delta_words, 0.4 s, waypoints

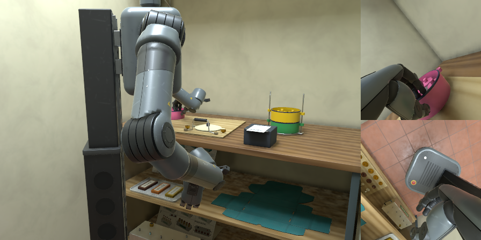R 47 493 1035, 0 36 93, -24 91 -34, 35, tips 17 21 124, 26 72 125, 6 73 124, -15 73 121. L -2 342 1826, -30 86 42, 49 52 -70, 20, tips 17 -28 124, 25 -65 124, 6 -65 124, -14 -65 121. Base. Camera 1244, 0 21 98, 100 1 0

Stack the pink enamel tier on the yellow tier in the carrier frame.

R right 0 close 1t500500500i500500500m500500500r500500500 L up 1 tipaway 0 close 10t500495500i500504500m500505500r500503501 B500500500
